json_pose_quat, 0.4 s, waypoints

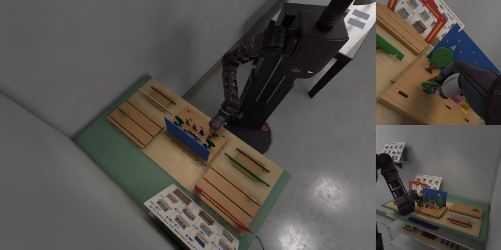R 333 -338 933, 16 -10 -98, 82 -54 19, 0, tips 12 32 104, 20 43 105, 5 46 105, -9 36 47, -18 35 43. Base. Camera 782 -425 1953, -42 -6 -90, -14 99 0
{"arm": {"position": [0.333, -0.338, 0.933], "rotation": [0.081, 0.877, 0.471, 0.049], "gripper": 0.000, "thumb": [0.012, 0.032, 0.104], "index": [0.020, 0.043, 0.105], "middle": [0.005, 0.046, 0.105], "ring": [-0.009, 0.036, 0.047], "little": [-0.018, 0.035, 0.043]}, "base": [0.000, 0.000, 0.000]}

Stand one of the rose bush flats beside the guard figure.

{"arm": {"position": [0.336, -0.338, 0.931], "rotation": [0.080, 0.899, 0.428, 0.057], "thumb": [0.014, 0.043, 0.100], "index": [0.018, 0.036, 0.102], "middle": [0.005, 0.042, 0.103], "little": [-0.018, 0.034, 0.043]}}
